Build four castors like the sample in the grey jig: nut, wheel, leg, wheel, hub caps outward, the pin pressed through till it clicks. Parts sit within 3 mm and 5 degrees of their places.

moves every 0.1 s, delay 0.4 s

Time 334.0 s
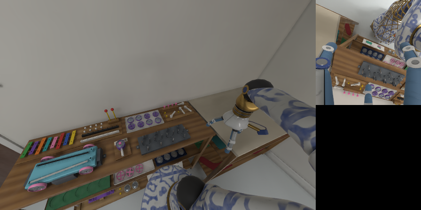C542 R580613320500600500402500478142t500418647i571541647m429541647e562546240

hold
B501496502
B504486506
B508472512
B512460518
B514452522
B515449523
B515449522
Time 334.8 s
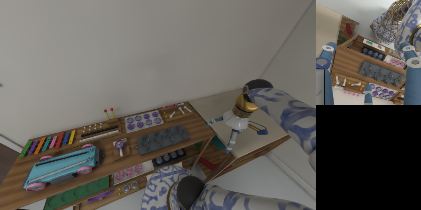C542 R580613320500600500402501478142t500418647i571541647m429541647e561546240

B514453521
B512461518
B508472513
B504486506
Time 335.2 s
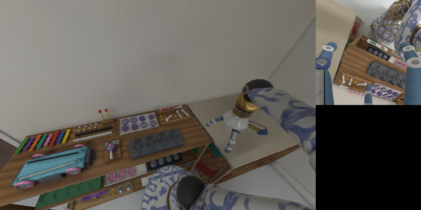C542 R580613320500600500402500478142t500418647i571541647m429541647e559546239

hold
hold
hold
hold
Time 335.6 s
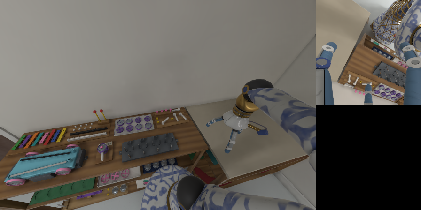C542 R580614320500600500402500478142t500418647i571541647m429541647e560546240

hold
R499500501
R496500508500502500500t500506500i495497500m505497500
R490501516500504500500t500512500i490494500m510494500
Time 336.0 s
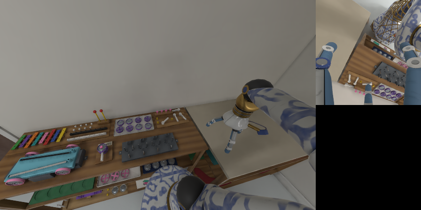C542 R580613320500600500402500478142t500418647i571541647m429541647e562546240

R483504525500505500500t500511500i490494500m510494500
R478507531500507500500t500509499i491495499m509495499
R473512535500509500500t500506500i497498500m503498500
R469517535500510500500t500500501
R466521534501510501500t500504502i487493501m513493501e467490540
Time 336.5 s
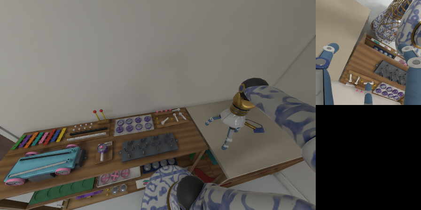C542 R578614323500600500402500481134t500425647i565537647m435537647e560544244

R466524531501510501500t500498500i498499500m502499500e460493539
R473520523501508500500t500501499i498499500m502499500e480498527
R478516518501506500500i505503499m495503499e509502514
R484514513501505501500e520504511
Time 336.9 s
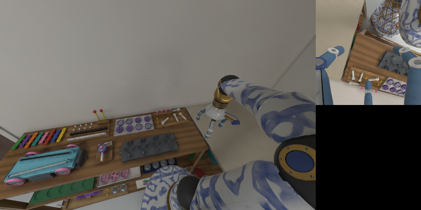C542 R566619338501600499400500494118t500433647i558533647m442533647e550538261

R490509508
hold
hold
hold
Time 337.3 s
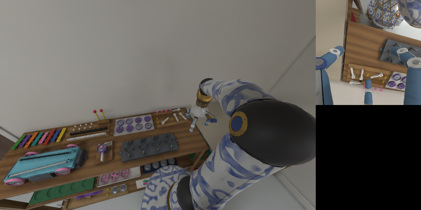C542 R554628349500600500400500507110t500434647i554531647m446531647e543537273

R497497506500501500500t500505500i497498500m503498500
R493494514500502499500t500511500i492496500m508496500
R490496524500503500500t500512500i490494500m510494500
R487499530500504500500i490494500m510494500
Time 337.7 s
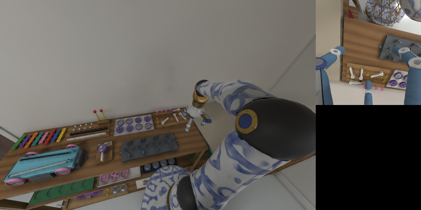C542 R551630351500600500400500509114t500435647i556532647m444532647e546538275

R486502532500504500500t500504500i490494500m510494500
R486504531501504500500t500503500i490494500m510494500
R487506530501504500500t500505500i490494500m510494500
R487508529501504500500t500507500i490494500m510494500
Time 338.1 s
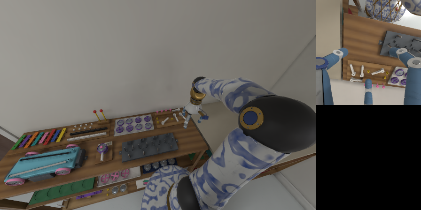C542 R549629357500600500401500512097t500444647i549529647m451529647e552540280

R487511528501503500500t500511500i490494500m510494500e501514529
R487512528501503500500t500512500i489494500m511494500e499515529
R488515528501504500500t500512500i495497500m505498500e499516529
R489517525501504500500t500512500i496498500m504498500e498516527
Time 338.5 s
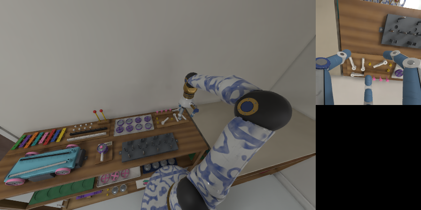C542 R542631371500600499402500518075t500450647i537522647m463521647e559547294

R489520523501503500500t500509497i489493496m511493496e497517525
R490522522501502500500t500502500i498499500m502499500
R492525520501502501500t500504499i496498499m504497499e503522523
R493527517501502501500t500514495i486492493m514492493e506523521
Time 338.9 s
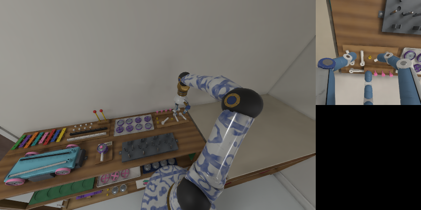C542 R537637384500600499403501523048t500464647i526515647m474515647e560554308

R494529513501502500500t500501500i501500500m499500500e505521518
R496530510t500496502i507504503m493504503e507522516
R498528506500501500500
R499525504
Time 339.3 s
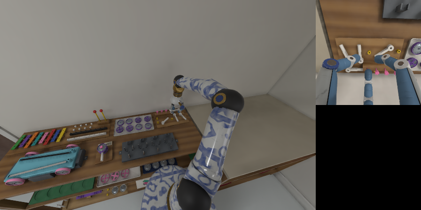C542 R533645392500600500404501527035t500471646i521512645m479512645e559563319

R499518502
R500511500
R500506500
hold
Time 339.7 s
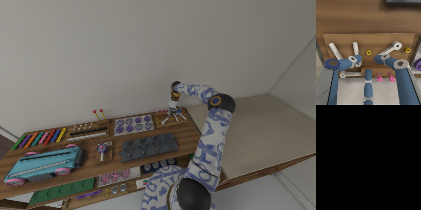C542 R530660398500600499404500529035t500473646i522513646m478513646e562573327

hold
hold
hold
R500507499t500502500i497498500m503498500
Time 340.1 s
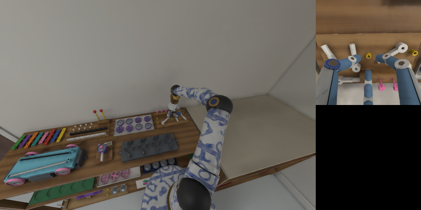C542 R530666399500600500404500529038t500473646i524514647m476513647e562575329

R500515498t500505500i495497500m505497500
R500515498500501500500m505497500
R500512499t500505500i495497500m505497500e505507502
R500509499t500505500i495497500m505497500e507508502
R501506500t500505500i495497500m505497500e506507501
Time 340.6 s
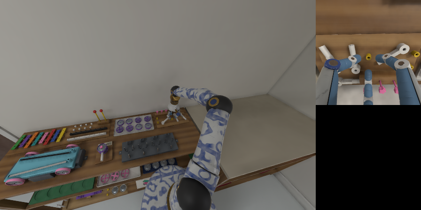C542 R530668398500600500404500529036t500474646i522513647m478513647e562576329

Rt500505500i495497499m505497499
Rt500505500i495497499m505497499
Rt500505500i495497500m505497500
Rt500505500i496498500m504498500
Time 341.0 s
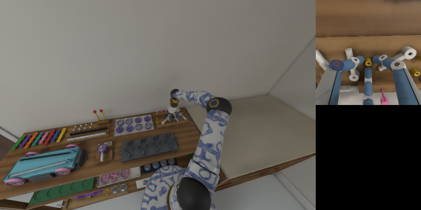C542 R530674398500600500405500530022t500481646i516509647m484509647e564579330

Rt500501499i498499499m502499499
Rt500503498i496498497m504498497
hold
hold
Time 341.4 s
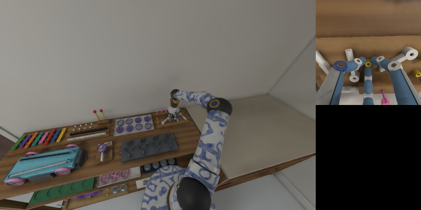C542 R530674398500600500405500530012t500486647i512507647m488507647e565580330

R499497500
R499493499
R497488496
R493485493
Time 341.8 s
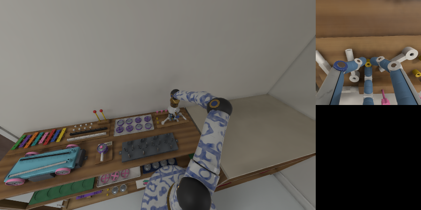C542 R530674398500600500405500530010t500486646i511507646m489506646e565580330

R486481487
R479480480
R472481473
R465482467
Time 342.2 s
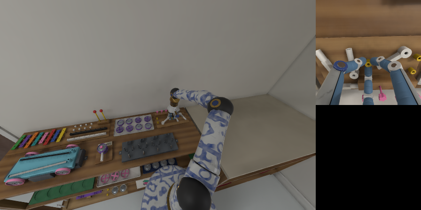C542 R529670397500600500405500530010t500486646i511507646m489506646e565578329

R462485464
R461488463
R461491464499499500500e482481489
R462493463
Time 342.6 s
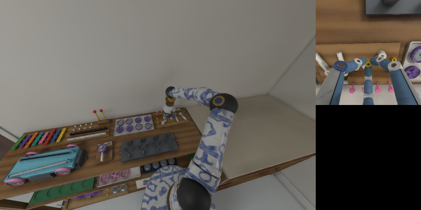C542 R518661387500600500405500530010t500486646i511507646m489506646e562570325

R461494463
R461495463
R460497463
R460498462
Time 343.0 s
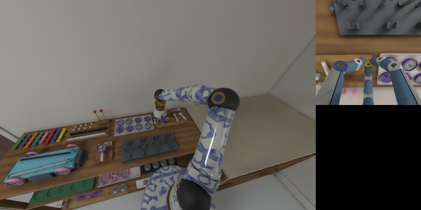C542 R501656371500600501404500530010t500486646i511507646m489506646e555561319

R461499463
R462500464
R461501464
R462502463e471496499
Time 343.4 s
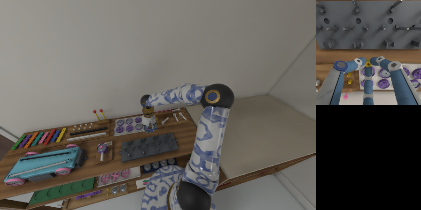C542 R483654354500600500404500530010t500486646i511507646m489506646e546555316

R466504467e472498499
R471505473e476502502
R479507481e484505506
R488507489e493510512
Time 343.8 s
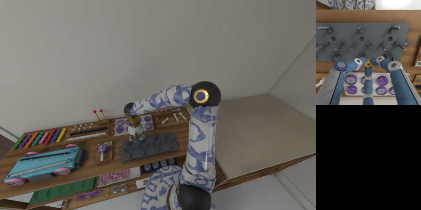C542 R466655338500600500404500530010t500486646i511507646m489506646e535552315

R495504495e499509511
R498501498500500500500e501504505
hold
hold
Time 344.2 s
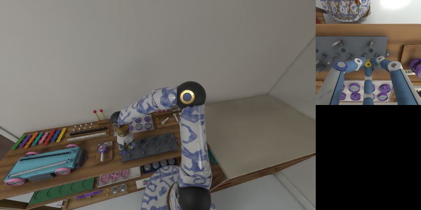C542 R455658327500600500404500530010t500486646i511507646m489506646e525553316

R500509501e501509511
R499519500e502520522
R499523500e502525525
R500521500e502524523
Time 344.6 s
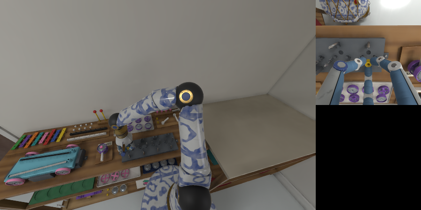C542 R454658326500600500404500530010t500486646i511507646m489506646e524555319

R501516501e502519517
R500511501i497497498m503498498e502513511
R500507500e501509507
R500504500e501505504
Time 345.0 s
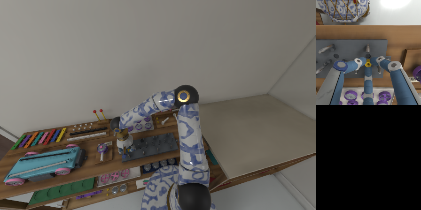C542 R453666326500600500404500529010t500486646i511507646m489506646e525562326

R500502500e501502502
Re500500501
hold
hold
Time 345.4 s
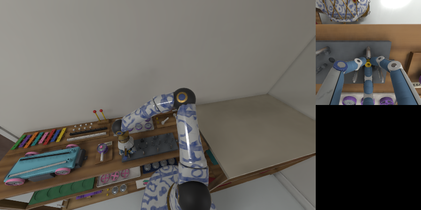C542 R453671326500600500404500529010t500486646i512506646m489506646e525569332

R500501500t500502499i498499499m502498499
Rt500501500i499500500m501499500
Rt500499500i501500500m499500500
Rt500498500i501500500m499501500
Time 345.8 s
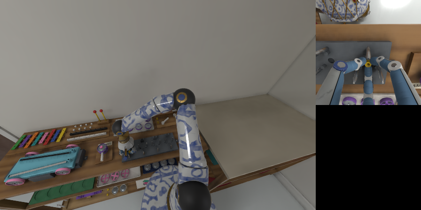C542 R453671326500600500404500529010t500486646i512506646m489506646e525570333

R501500500t500498500i502501500m498501500
R501499500t500497500i502501500m498502500
R500494500t500494500i505503500m495503500
R500488499t500489500i509506500m490506500
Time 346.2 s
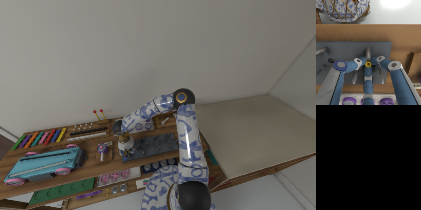C542 R453672326500600500404500529012t500485647i513507646m488507646e525570333

R500481499t500486500i513508500m486508500
R499476502t500484500i516509500m484509500
R494476511500496500500t500483500i516510500m484509500
R487478521500491500500t500485500i514508500m486508500
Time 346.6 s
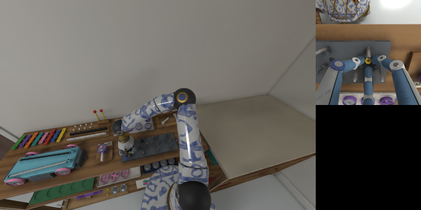C542 R453670326500600500404500529021t500480646i516509646m485509646e525569332

R481484530499487500500e493516512
R478490534500484500500i505503500e493544530
R483495530501487500500e497576543
R493499519501495501500e500562530
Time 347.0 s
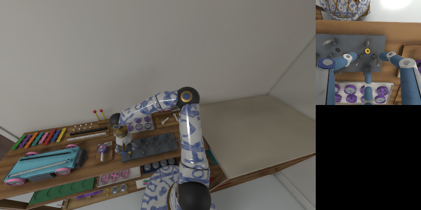C542 R451660329500600500403500525063t500460647i534519647m466519646e528566330

R499500507e501523509
Re500503501
hold
hold
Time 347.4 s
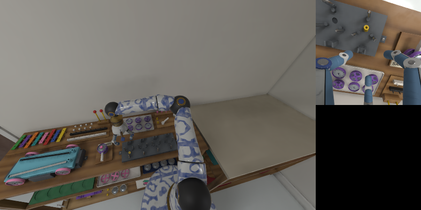C542 R444656341500600499400500506077t500453647i540523646m460523646e526586342

hold
R504498505e503492497
R509495512e508486495
R516494520500499500500e514491497
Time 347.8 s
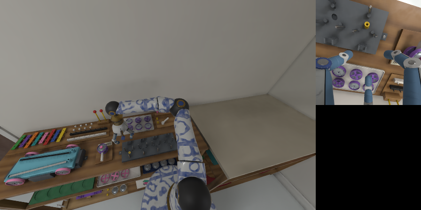C542 R443656343499600500400499506077t500453647i540523646m460523646e526592344

R522496527
R526499533500499500500
R529501536
R530503537500499500500
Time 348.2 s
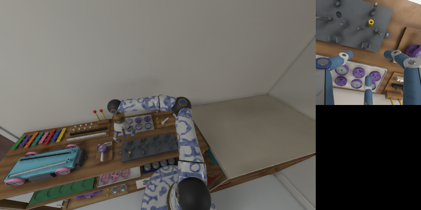C542 R446654347500600500400500506077t500453647i540523646m460523646e528589343

R529505537500498500500
R528509536e514500498
R527511535501499499500e512499497
R524514530
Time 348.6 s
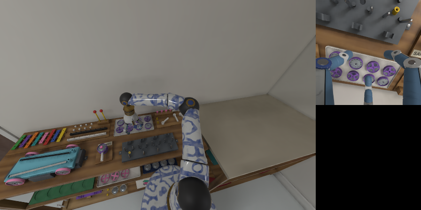C542 R458654362499600500400499504077t500453647i540523646m460523646e537589343

R519517524
R511516515
R505514507501499500500e502504501
R502508502e499498500
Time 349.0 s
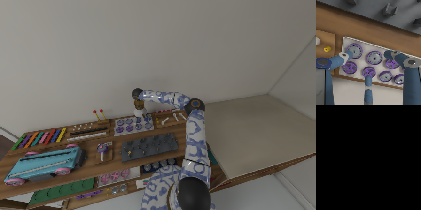C542 R470659377500600500400500502077t500453647i540523646m460523646e544590343

R501502500500500500500
hold
hold
R496498503
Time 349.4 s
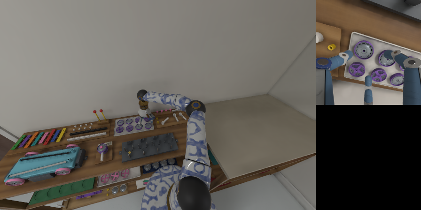C542 R475665383500600500400500501077t500453647i540523646m460523646e546594343

R492497508500499500500
R487498514500497500500
R483499519500496500500
R480501521500495500500
R481503521501496500500
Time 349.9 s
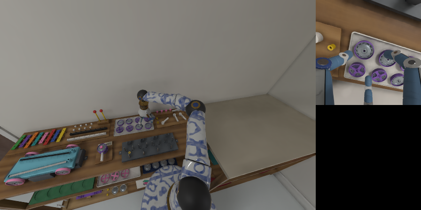C542 R474665384500600500400500501077t500453647i540523646m460523646e545594344

R486505516501497501500
R492507509501498501500
R497505504501499500500
hold
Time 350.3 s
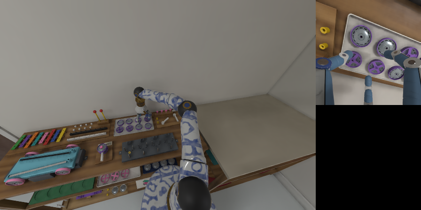C542 R468665390500600499400500496077t500453647i540523646m460523646e535597346

hold
hold
hold
R495498501500498500500
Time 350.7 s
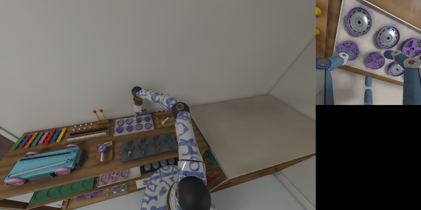C542 R463667396500600500400500492077t500453647i540523646m460523646e529600347

R490498501500496500500e490506501
R490500500500496500500e494521504
R495501501e497533506
R500501502e499524504
hold
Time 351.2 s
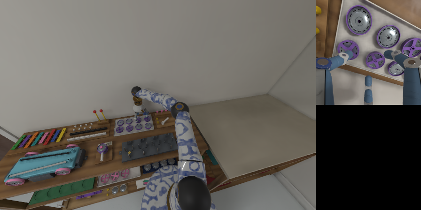C542 R462667396500600500400500490077t500453647i540523646m460523646e528600347

R500500500
hold
R499501500t500503500i498499500m502499500
R498506499500498501500t500505500i496498500m504498500
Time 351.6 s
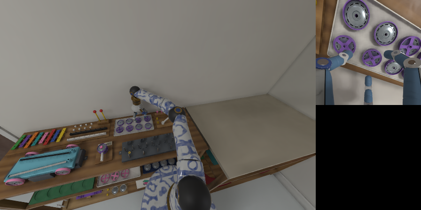C542 R460667397500600500401500487077t500453647i540523646m460523646e526610349

R498507499t500505500i496498500
Rt500505500i496498500m504498500
Rt500505500i496498500m504498500
Rt500505500i496498500m504498500
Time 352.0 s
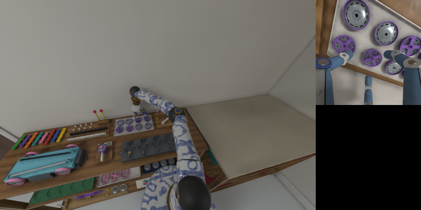C542 R459668397500600500401500486075t500455647i540523646m461523646e526611349

Rt500505500i496497500m504498500
Rt500505500i496497500m504498500
Rt500505500i496497500m504498500
Rt500505500i496498500m504498500
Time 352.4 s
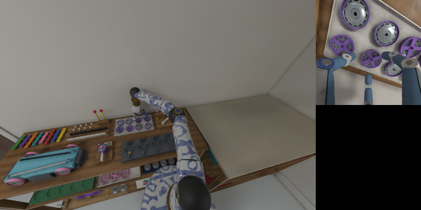C542 R459669397499600500401499485064t500461647i535520647m465520646e526612349

Rt500505500i496498500m503498500
Rt500505500i496498500m503498500
Rt500505500i496498500m503498500
Rt500505500i496498500m503498500
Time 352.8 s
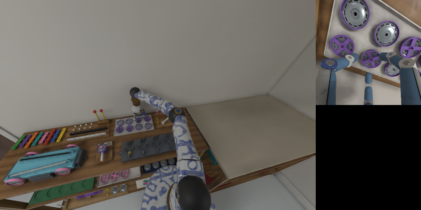C542 R459669397499600500401499485052t500468647i530517647m470518646e526611349

Rt500505500i496498500m503498500
Rt500505500i496498500m503498500
Rt500505500i496498500m503498500
Rt500505500i496498500m503498500
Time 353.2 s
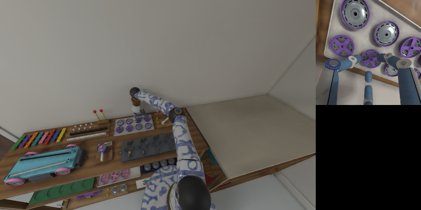C542 R459669397499600500401499485041t500474647i526515647m473516646e526611349

Rt500505500i496497500m503498500
Rt500505500i496497500m503498500
Rt500505500i496497500m503498500
Rt500505500i495498500m503498500
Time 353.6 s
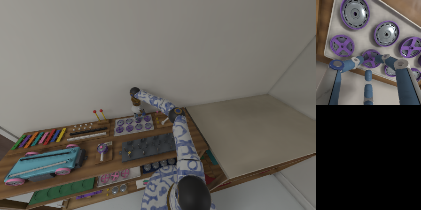C542 R459669397499600500401499485031t500481647i521512647m477513646e526611349

Rt500505500i495498500m503498500
Rt500505500i495498500m504498500
Rt500505500i495497500
Rt500505500i495497500m504498501
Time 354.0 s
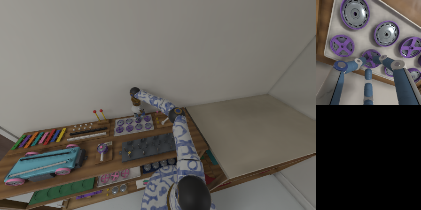C542 R459669397499600500401499485020t500487647i517509647m480511646e526611349

Ri495497500
R500499500t500494500i501500500m504498500
R501493499500500499500t500487499i507504499m498501499
R502485497t500483499i512507499m493504499
